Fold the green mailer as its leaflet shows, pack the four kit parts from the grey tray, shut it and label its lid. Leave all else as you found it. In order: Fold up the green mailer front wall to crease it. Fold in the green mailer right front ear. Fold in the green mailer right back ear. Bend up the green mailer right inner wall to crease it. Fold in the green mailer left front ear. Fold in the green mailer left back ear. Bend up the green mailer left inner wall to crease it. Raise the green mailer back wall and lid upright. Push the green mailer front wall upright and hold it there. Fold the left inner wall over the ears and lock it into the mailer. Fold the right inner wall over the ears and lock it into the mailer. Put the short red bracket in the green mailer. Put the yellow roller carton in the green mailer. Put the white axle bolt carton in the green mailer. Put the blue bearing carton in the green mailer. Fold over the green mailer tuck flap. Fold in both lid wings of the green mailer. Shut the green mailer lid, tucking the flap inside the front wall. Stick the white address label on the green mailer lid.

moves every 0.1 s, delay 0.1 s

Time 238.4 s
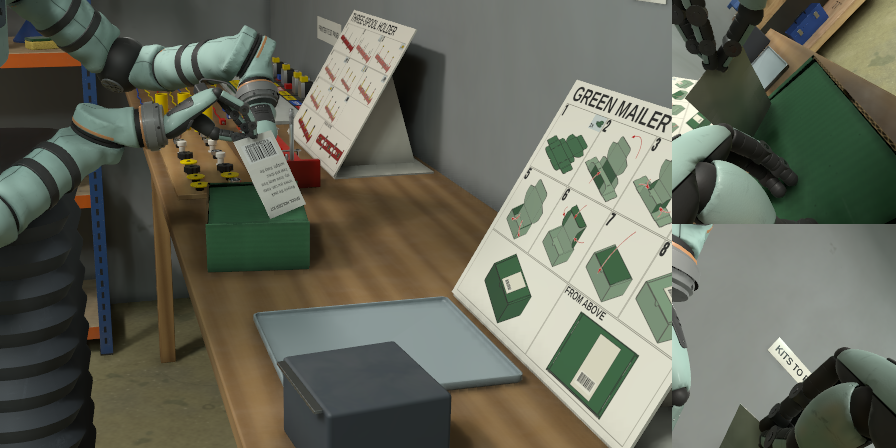C517 R471567591585550513550414503000t511532604i517538604m503540605e387583521 L473590613501600497468504595029t513481604i518440606m504439605e410556680

Lt497502500
R501499499
Lt496503500
hold
hold
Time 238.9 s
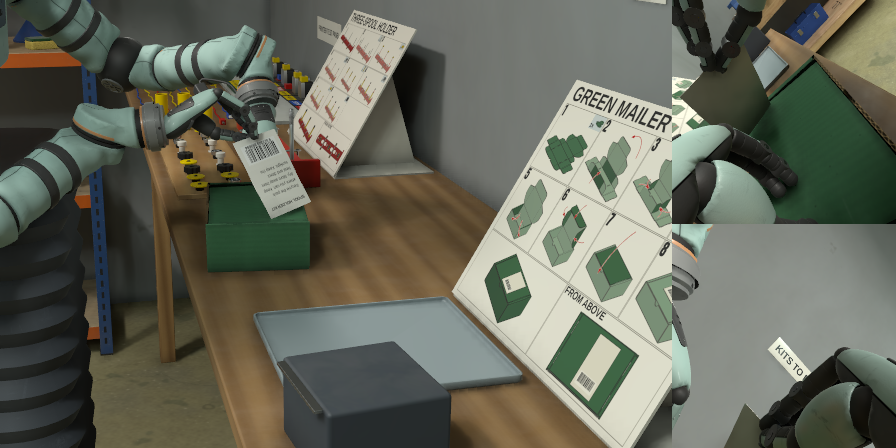C517 R471567590585550513550414503000t511532604i517539605m503540605e387583521 L473590613501600497468504595029t513481604i518440606m504439605e410556680

R500496500 L500498500
R500494500500498500500 L500494500
R499495499499492500500e511500483 L499490500t499501500
R499497498498485500500 L499487500500501500500t502499500
R499498497497482500500 L501486501500504499500
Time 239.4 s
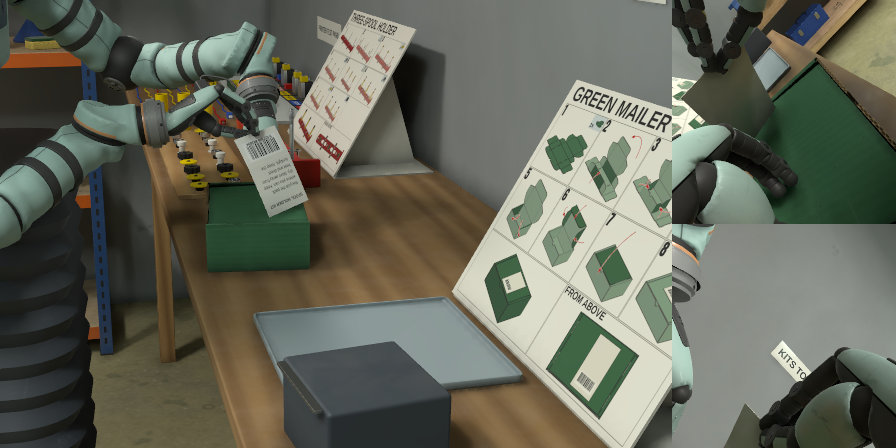C517 R472566591584551517550414507000t511532604i517539605m503540605e389583517 L473588613501600496468504595032t510484605i518440606m504439605e411555681

R499498496498481500500 L503487503500506500500t502499500
R499499497498481501500 L505489507500506500500
R500499498497481501500 L507492510500506500500
R500499498497482501500 L508495511500505500500
R500499498497482501500e532478467 L508496510500504500500
